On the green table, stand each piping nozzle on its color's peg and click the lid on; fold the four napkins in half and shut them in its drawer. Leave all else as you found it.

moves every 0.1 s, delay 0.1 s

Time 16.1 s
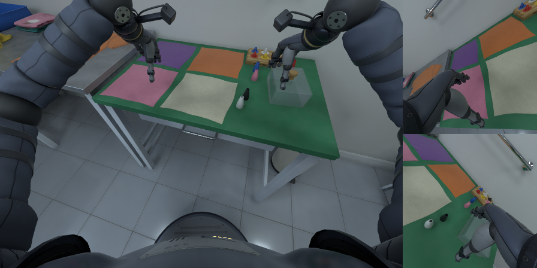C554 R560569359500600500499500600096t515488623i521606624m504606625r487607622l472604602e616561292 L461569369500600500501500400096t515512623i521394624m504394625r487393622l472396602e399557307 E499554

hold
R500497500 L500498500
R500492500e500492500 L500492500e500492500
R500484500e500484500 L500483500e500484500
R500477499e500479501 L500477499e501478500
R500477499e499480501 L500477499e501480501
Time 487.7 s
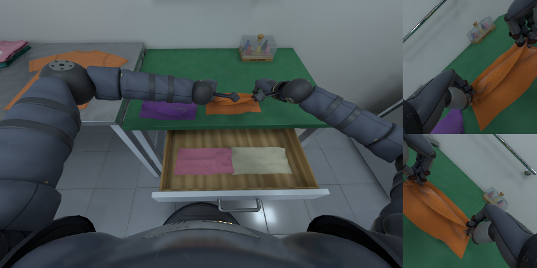C557 R559618370495597523478476595000t512544623i521548625m506550626r487547622l473549609e622578277 L511619371505597523480524405000t518450619i522444627m505462621r488453622l472417610e427556319 E500557

L499502499
hold
R500500500 L500500500
hold
Rt508534480i497478488 Lt502477487i497528488
R500500498499500500500t506523488i498490495m499494495r500506500l498505501 L500500498t500488493i498519492m499494501r499495500l500503500
R500500497t503499499i500506500m499509499r500513501l498513501 L500500497499500500500t497510502i499502497m499481504r499487501l500508500
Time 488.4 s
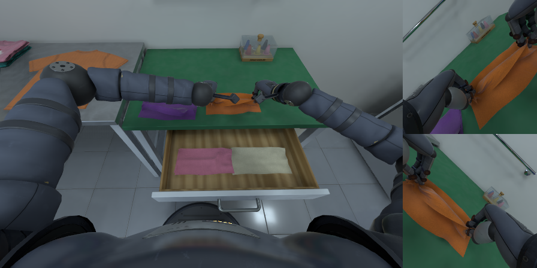C557 R559619370495597523478476595000t512543623i521548625m505550626r487547622l473549609e622578276 L511620370505597523480524405000t518450620i522444627m505461621r488453622l472417610e427556319 E500557

R500500496499500500500t503481502i500519500m499515500r500522500l499519500 L500500497t497525505i500489499m499470505r499478500
R500500496t504478502i501521501m500517500r500517500l501518499 L500499497499500500500t497528505i500487499m500474504r499484500l500505500
R500499496499500500500t502480502i500517500m500513500r500511499l503508499 L500499496i500487500m500484501r500490500l500503500
R500499496498500499500t500492501i500506500m500506500l501505499 L500499496499500501500t499507500m500495500r501496500l500503499
R499500496t500499500 L500500496498500501500t500501500
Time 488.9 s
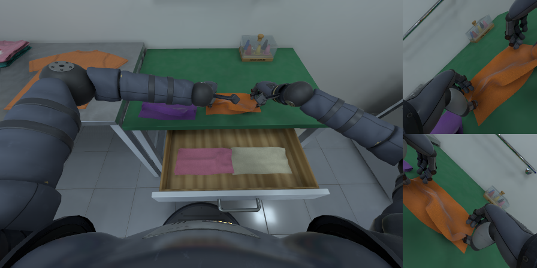C557 R559619368495597522478478595030t515524624i521570626m504568625r487569622l472570609e623578276 L511620369505597522480522405029t515475624i521432626m504431625r486432622l472425610e426556319 E500557

R499500496499500500500 L500500497
R500500496499500500500i500499500 L500500497499500500500
R500500496498500500500 L500500496499500500500
R500500496 L500500496498500500500
R500499496499500499500 L500500497
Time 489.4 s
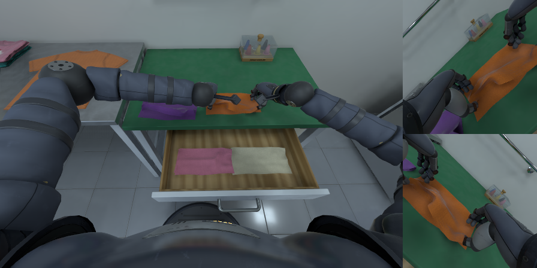C557 R559619365495598519478481596032t515523624i521570625m504570626r487571621l472572609e623577275 L511620366504598519479519404031t515477624i521430626m504430625r488430622l472427609e426556319 E500557

R500500496499500499500 L500500497499500500500
R500500497499500500500 L500500497499500500500
hold
hold
hold
R500497499499500500500 L500497498
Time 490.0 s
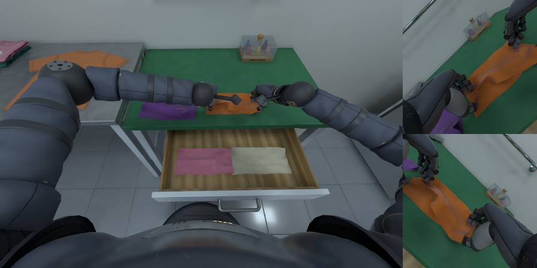C557 R559619364496598517478482596032t515523624i521570625m504570626r487571621l472572609e624577275 L511620365504598517479518404031t515477624i521430626m504430625r488430622l472427609e426556319 E500557

R500494497 L500495497499500501500
R500492496499499499500e503492500 L500492496498500501500
R500490496498499499500t500503500i500498500m500498500r500498500l500498500 L500489495498500500500i500501500r500502500l500502500
R499486499497500499500t500505499i500497499m500498499r500494500l500494500e502496501 L501485499497500500500t500495499i500504499m500501500e500487500
R498483504496500499500t500502500i500498500m500498500r500498500l500499500e497494509 L501483504496500501500t500498500i500502500m500502500
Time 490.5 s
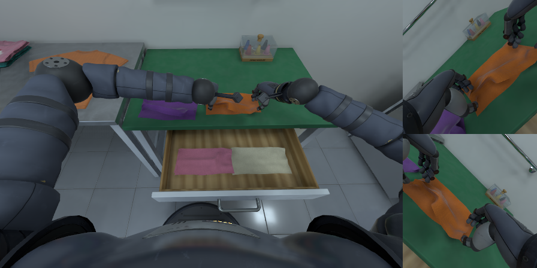C557 R559615362497599514477485596030t515525624i521569625m504569625r487569621l472571609e624574276 L511616363503599514479515403031t515476624i521430626m504430625r488431622l472428609e426552319 E500557

R498484510496500499500t500505499i500497499m500498499r500495500l500495500 L502483508496500501500t500494499i500504499
R498486514496500499500t500501500i500499500m500498500r500501500l500501500 L502486512496500501500t500499500i500501500m500503500r500502500l500502500
R498490517496500499500t500505499i500498499r500496500l500496500 L502490516496500501500t500497500i500502500m500501500
R498493519497500499500t499499501i500500501r500502500l501502500 L502493517497500500500t501490498i500505499m500503499
R498498520497500500500t500504499i500498500r500501500 L501497518497500500500t500499500i500501500m500501500
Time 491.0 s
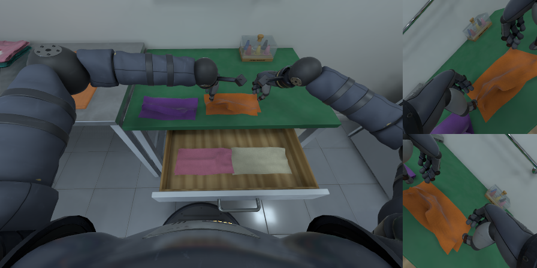C557 R558609368498600508477492597023t516529623i521566625m504567625r487566622l472567609e621572283 L512609368501600508479508402023t515472624i521434625m504433625r488433622l472431609e429548320 E500557

R497501520498500500500t500497501i500500501 L501501518498500501500t500494498i500503499m500503499
R497503519498500499500 L502503517498500501500t499506502i500497501m500500501
R498503517t500497501 L501503516
R499503514499501500500 L501502514499500500500
R499502511499500500500 L501502511e507499500
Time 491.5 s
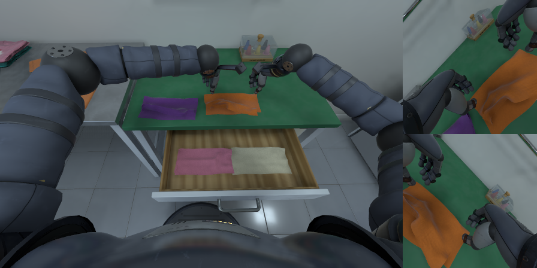C557 R557609378499600503477497597024t515528624i521566626m504566625r487567622l473569609e614572291 L513609378500600503479503402020t515470624i521435625m504434625r488434622l472431609e433549320 E500557

R499501509 L500502508
R499501506500500499500 L500501505500500500500
hold
hold
R500500500 L500499500500500500500
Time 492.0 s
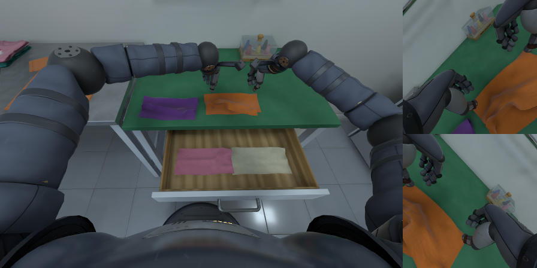C557 R557610382500600502477498597024t515527624i521566626m504566625r487567622l473569609e611572294 L513610381500600502479502402023t515472625i521434625m504434626r488434622l472431609e436549320 E500557

hold
R500500500
L500500500
R500502500 L500502500
R500505500 L500505501
R500507500 L500508501
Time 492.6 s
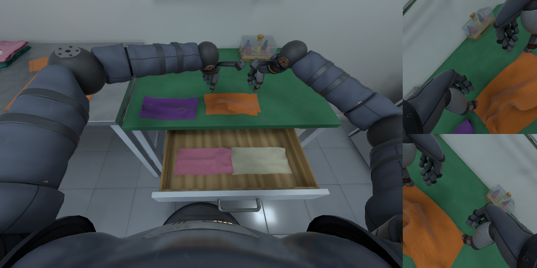C557 R557610383500600502477498597024t515527624i521566626m504566625r487567622l473569609e610573294 L513610382500600502479502402023t515472625i521434625m504434626r488434622l472431609e436550321 E500557

R500509501 L500509501
R500511501 L499511502
R500512501 L499512502
R500513501 L500512502
R500513501 L500512502
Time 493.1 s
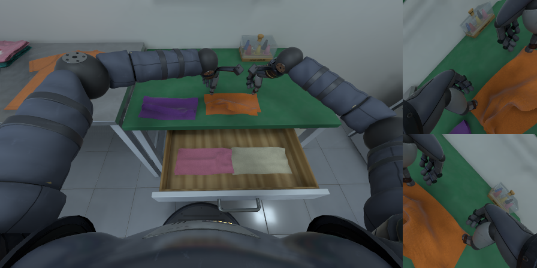C557 R557616383500600502477498597024t515527624i521566626m504566625r487567622l473569609e610575294 L513616383500600502479502402023t515472625i521434625m504434626r488434622l472431609e437554321 E500557

R500511501 L500511502
R500509501 L500509502
R500506500 L500507501
R500504500 L500505500
hold
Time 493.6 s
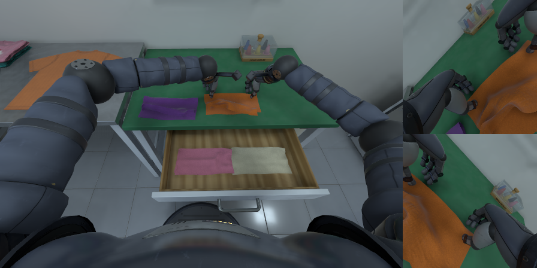C557 R557621383500600502477498597024t515527624i521566626m504566625r487567622l473569609e609577293 L513621384500600502479502402023t515472625i521434625m504434626r488434622l472431609e438556320 E500557

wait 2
R500500500 L500500500
R500501500 L500501500
L500503500
R500501500 L500503500
R500501500 L500503500
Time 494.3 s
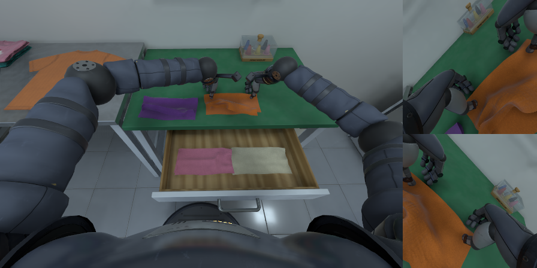C557 R557622384500600502477498597024t515527624i521566626m504566625r487567622l473569609e609578293 L513622384500600502479502402023t515472625i521434625m504434626r488434622l472431609e438557320 E500557

R500501500 L500504500
R500501500 Lt501501500
R500502500 L499504500
hold
R500502500 Lt501501500
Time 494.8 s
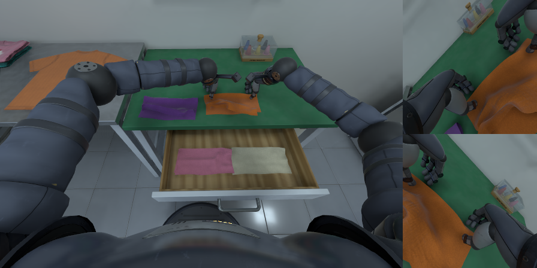C557 R557623384500600502477498597024t515527624i521566626m504566625r487567622l473569609e609578294 L513623384500600502479502402023t515472624i521434625m504434626r488434622l472431609e438557321 E500557

R500503501 Lt501501500
L500505500
Rt500505500i500494500m500496500r500495500l500496500 Lt501496500i500505500m500506500r500506500l501505500
L500504499
Rt500505500i500494500m500496500r500495500l500496500 L499504499i500505500m500506500r500506499l500505500
R500503501t500506500i500494500m500496501r500495500l500496500 L499504500t501496500i500505500m500506500r500506499l500504500
Rt500506500i500494500m500496501r500495500l500496500 L499504500t501496500i500505500m500506500r500506500l500504500
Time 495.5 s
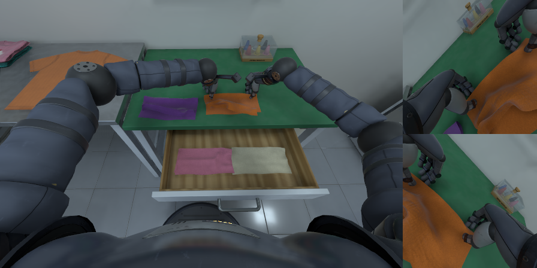C557 R557622384500600502477498597015t515530625i521559626m504562625r487560622l473564609e609578294 L513623384500600502479502402014t515469624i521440626m504441626r488441621l472437609e438558321 E500557

R500502501t500507500i500493500m500495500r500495500l500496500 L499503499t500496500i500506500m500506500l500504500
Rt500508499i500493499m500494499r500495500l500496500 Lt500495500i500506500m500506500r500505500l500504500
R500501501t500508499i500493498m500494499r500495500l500496500 L500502500t500495500i500506500m500506500r500505500l500504500
Rt500507499i500493498m500495500r500495500l500496500 Lt500494500i500506499m500506499r500505500l500504500
Rt500506500m500495500r500494500l500496500 Lt501493499i500506498r500505500l500504500
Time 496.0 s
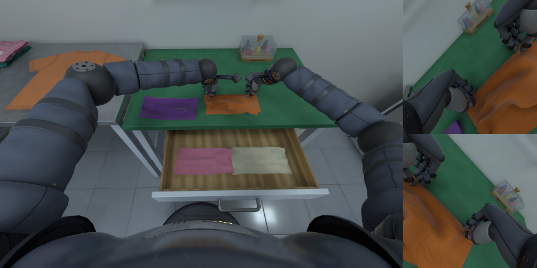C557 R557622384500600502477498597000t514537625i521551626m504554626r487552622l473557609e609578294 L513622383500600502479502402001t514465625i521448626m504451626r487449622l472443609e437557321 E500557

Rt501502500m500494500r500494500l500496500 L499502500t501493499r500504500l500504500
Rt501502499m500493499l500496500 Lt501496499i500502499l500506500
Rt501512496i499495498m500496498l500494500 Lt502482494i499509497m501505498
Rt503529489i498488495m500494496 Lt504468485i498517493m501509495
Rt506542478i498480490m501490493 L500502500t506458476i497523488m501512493
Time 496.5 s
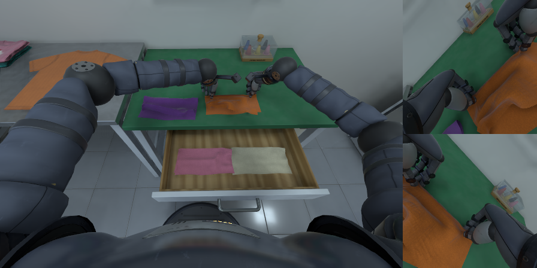C557 R557622384500600502477498597000t514537625i521550625m504551626r487547622l472551609e609578294 L513623383500600502479502402000t515463625i522450626m504451626r487453622l472450609e437557320 E500557

Rt507544475i498477488m501489493 Li497523488m501513493
hold
hold
hold
Ri497476488m502489494
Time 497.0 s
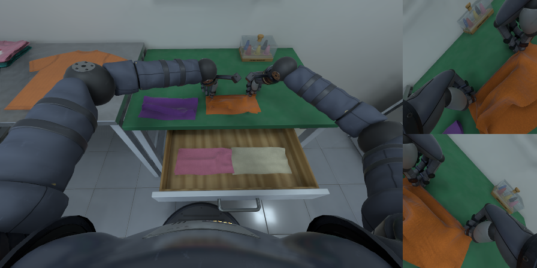C557 R557622384500600502477498597000t514542624i521551626m503551625r487547622l472549609e609578294 L513622383501600502479502402000t516461624i522450626m504453626r487453622l472451609e437557321 E500557

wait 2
Rt507541476
hold
R501501500 L500501500
R501499500 L500499499
R500496500499500500500 L500495499499500500500
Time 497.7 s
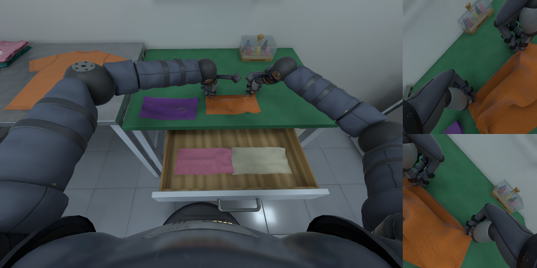C557 R557622384500600502477498597000t514542624i522550626m504551625r487547622l472549609e609578294 L513622383500600502479502402000t516461624i522450626m504453626r487453622l472451609e437557320 E500557

R500492500 L499492500t505460477
R500489499 L499489499
R500487498 L500487498499500500500
R500486496499500500500 L500485497
R500484494498500500500 L500483495498500501500
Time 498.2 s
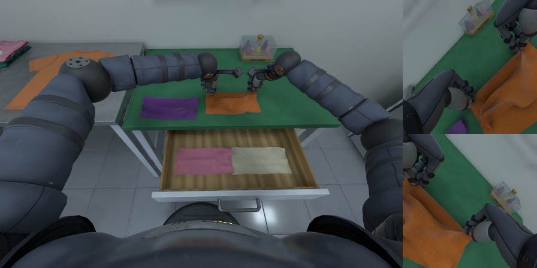C557 R557617383500600501477499597000t514543624i522550626m504551625r487547622l472549609e609576294 L513617382501600500479500402000t516461624i522449626m504453626r487453622l472451609e436555320 E500557

R500482493498500499500 L500482493498500501500
R501481492497500499500 L501481492497500501500
R501481491496500499500e501495501 L501481491497500501500e499486500
R501480491497500499500e503489501 L501480491497500501500
R500481489497500500500 L500481490497500501500
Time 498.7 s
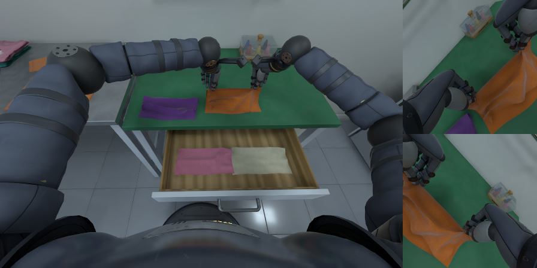C557 R557607378501600496477505597000t514544624i522551626m504552625r487547622l472549609e611572294 L513607378499600496479496402000t516461624i522449626m504453626r487453622l472451609e436549320 E500557

R501481488497500499500 L501481489497500500500
R501482487497500499500 L501482488497500500500
R502483487497500499500m501487493 L502483487496500501500
R502484486497500499500 L502484486496500501500
R503485486497500500500 L503485485497500501500
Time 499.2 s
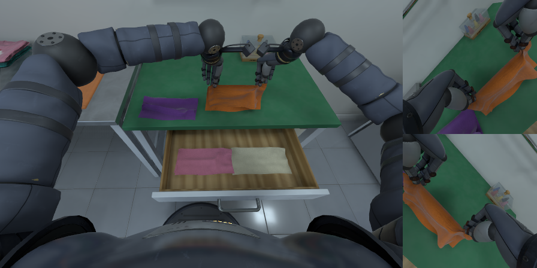C557 R558597371503600490477510597000t513545624i522551626m502551625r487547622l472549609e613567294 L514597371498599490479490403000t516461624i522449626m504453626r487453622l472451609e435543320 E500557

R503486486497500500500i496475487 L502486486497500501500
R503488486497500499500 L502488487
R502490488497500499500 L502490488498500500500
R502491490t508538477 L502491489497500500500
R502492491498500500500 L501493491
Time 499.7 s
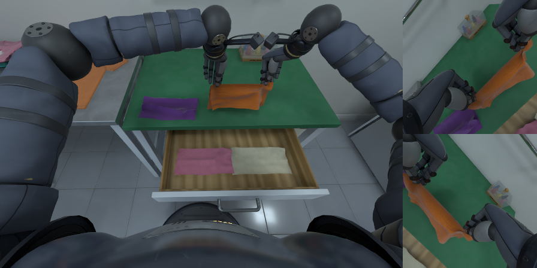C557 R559590363503599485478515596000t513545623i522550626m501550625r487547622l472549609e616563292 L515590363497599485480485403000t516461624i522449626m504453626r487453622l472451609e434539320 E500557

R502493493 L502494492
R501495494499500499500 L501495494499500501500e501494499
R500497496499500499500 L500496496e501494499
R500498498 L500498498499500500500e499497499
R500499499
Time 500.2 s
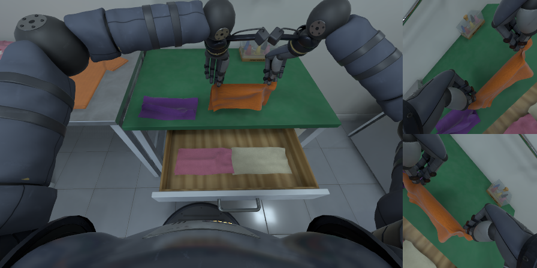C557 R560587360504599483478517596000t513546623i522551626m501551625r487547622l472549609e616562291 L516587360496599483479483404000t516461624i522449626m504453626r487453622l472451609e435536319 E500557

hold
hold
hold
hold
hold
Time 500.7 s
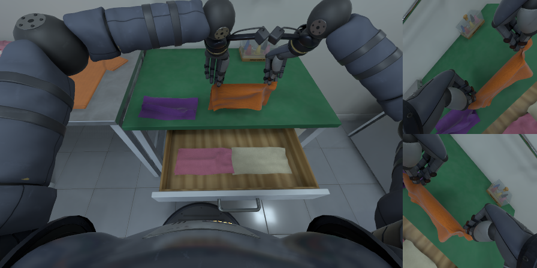C557 R560587360504599483478517596000t513546623i522551626m501551625r487547622l472549609e617562291 L516587360496598483479483404000t516461624i522449626m504453626r487453622l472451609e435536319 E500557

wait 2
R501500498 L501500498
R502500496 L502500495
R503500493499500500500 L503500493
R504500491 L503500492499500500500
R505501490 L504500490
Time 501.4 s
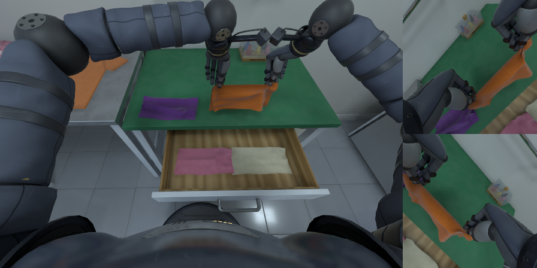C557 R560587359504598483478518596000t513546623i522551626m501551625r487547622l472549609e617562290 L517587358496598483480483404000t516461624i522449626m504453626r487453622l472451609e435536319 E500557

R506501488499500500500 L506501488
R507501486 L507501486499500500500
R508501485499500500500 L507501485
R508501483 L507501483499500501500
R509501481498500499500 L508501481498500501500
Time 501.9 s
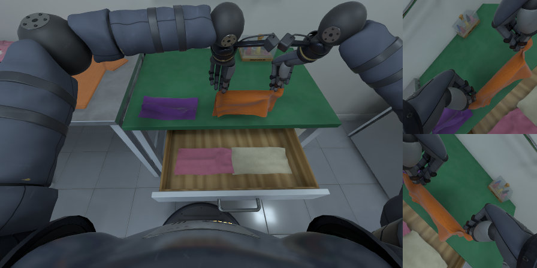C557 R564588352504598481478519596000t513546623i522551626m501551625r487547622l472549609e622562284 L520588351496598481479481404000t516460624i522449626m504453626r487453622l472451609e437536319 E500557

R510501480e512494483 L510501480
R511502479 L511502478498500500500
R511502477498500500500 L511502477
R511502477 L511502477498500501500e511497500
R511503478498500500500 L510503477e510495499
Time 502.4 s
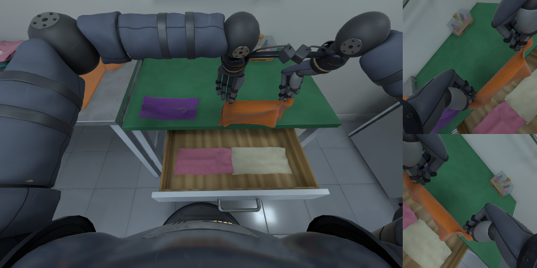C557 R569589340505598479478522595000t513546623i522551626m501551625r487547622l472549609e628560274 L525589340496598479480478405000t516460624i522449626m504453626r487453622l472451609e441536320 E500557

R511504477498500499500 L510504477498501500500
R511505477498500499500 L510506478
R510506478498500500500 L510507478498500500500
R510508478498500500500 L510508478
R511508479 L510508478499500501500
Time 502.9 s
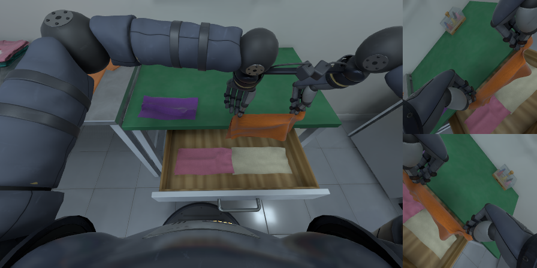C557 R575591327505597476478525594000t513546623i522551626m501551625r487547622l472549609e634557261 L531591327495597476479475405000t516460624i522449626m504453626r487453622l472451609e447535319 E500557

R510509479498500500500 L510509478498500501500
R509510479 L509510479
R509512479498500499500 L509512479498500500500
R509512480 L508513480498500500500
R508514481499500500500 L508514482
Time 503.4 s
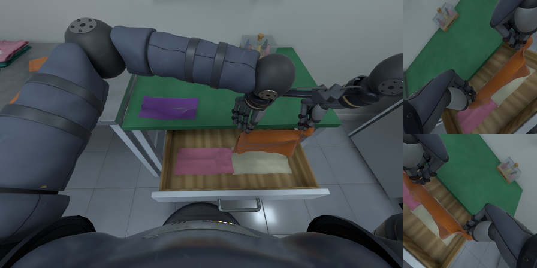C557 R580597316506596473478528594000t513546623i522551626m501551625r487547622l472549609e637552247 L536597315494596473480472406000t516460624i522449626m504453626r487453622l472451609e454538319 E500557

R507515483498500500500m504488494 L507515483499500500500e510513500
R506516486 L505515485e510520500
R505516489 L503516488499500500500e507518500
R503515491 L502516491e504514500
R501515492 L501515493e504516500
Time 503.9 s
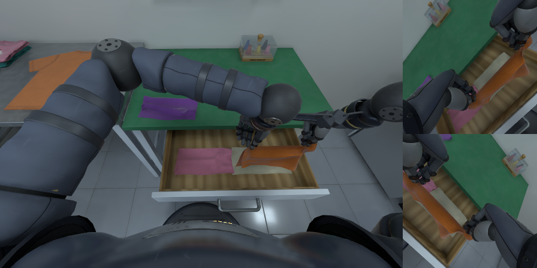C557 R584606306506595471478530593000t513546623i522551626m501551625r487547622l472549609e638547236 L540606306494595471480470407000t516460624i522449626m504453626r487453622l472451609e460548319 E500557

R501513494499500499500e501500497 L501513495499500501500e503519499
R501511496 L501511496e503516499
R501510497 L500510496e502512499
R501509496 L500509496
R500505497 L500506498
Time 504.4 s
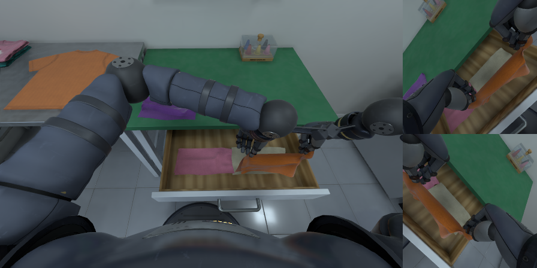C557 R584612304507595470478531593000t513546623i522551626m501551625r487547622l472549609e638546235 L540612303493595470480469407000t516460624i522449626m504453626r487453622l472451609e461554318 E500557

R500504499 L500504499e500510499
hold
hold
R500500499 L499500500
hold
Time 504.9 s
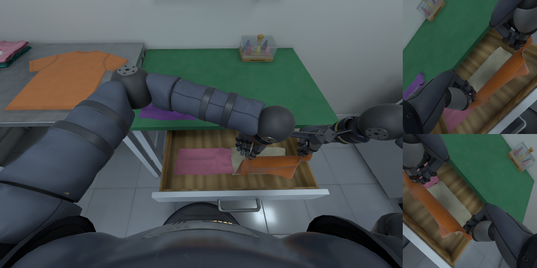C557 R584615303507595470478531593000t513546623i522551626m501551625r487547622l472549609e638546234 L541615303493595470480469407000t516460624i522449626m504453626r487453622l472451609e461558318 E500557

hold
hold
hold
hold
hold
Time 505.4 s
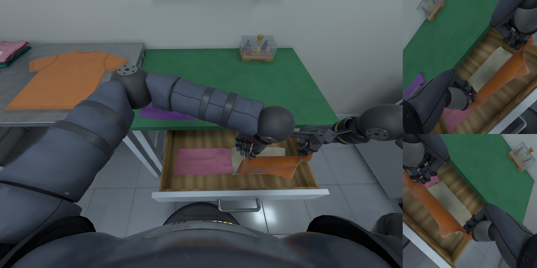C557 R584615303507595470478531593000t513546623i522551626m501551625r487547622l472549609e638546234 L540615303493595470480469407000t516460624i522449626m504453626r487453622l472451609e461558318 E500557

hold
hold
hold
hold
hold
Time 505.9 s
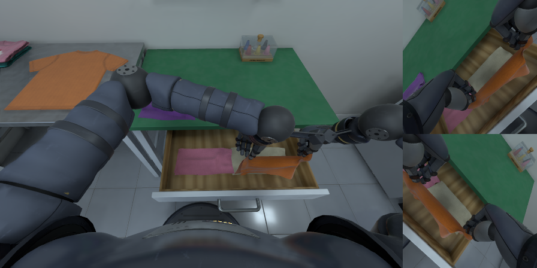C557 R584615303507595470478531593000t513546623i522551626m501551625r487547622l472549609e638546234 L541615303493595470480469407000t516460624i522449626m504453626r487453622l472451609e461558318 E500557

hold
R500502499 L500502499
R500504498501500500500 L500504499
R500506497 L499506499501500499500
R501507497501500500500 L499508499e499511499
R500510498502500500500 L499510500502500500500e500516498
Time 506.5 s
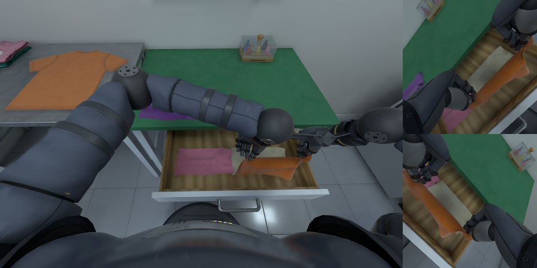C557 R584617302507595471478530593000t513546623i522551626m501551625r487547622l472549609e637546233 L540617302494595471480470407000t516460624i522449626m504453626r487453622l472451609e461561318 E500557

R500512499502500500500 L499512501502500500500e498516498
R500513502503500501500 L499513504503500499500e498518497
R500513506505500501500 L499513507505500499500e497522496
R501511509505500501500 L499511509505500499500e497523495
R501510511505500501500t507538477 L499510510505500499500e496520495
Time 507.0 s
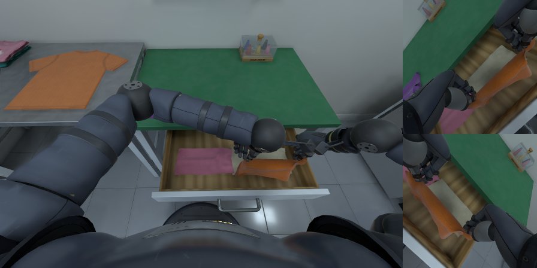C557 R584623304506597477478524595000t513546623i522551626m501550625r487547622l472549609e638546234 L540623305495597477479476405000t516460624i522449626m504453626r487453622l472451609e460571316 E500557

R500510512505500501500 L499511511505500499500e496513497
R500511511504500501500 L499511511505500499500e496513497
R500511511504500501500 L499511511504500499500e495517495
R500510511505500501500 L499511511504500499500e496513496
R500510511504500501500 L499511510504500499500e496513496
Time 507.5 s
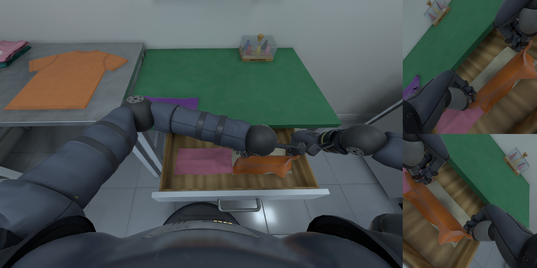C557 R584629310503599485477516596000t513546624i522551626m501551625r487547622l472549609e638549237 L540629311497599485479484403000t516460624i522449626m504453626r487453622l472451609e458579314 E500557

R500511511504500501500 L499511510504500499500e496516494
R500511511504501501500 L499511510504500499500e496513495
R500511511504500501500 L499511510504500499500e496514494
R501511510504500501500 L499511510504500499500e496516493
R500511510504500500500 L499511510504500499500e497513494
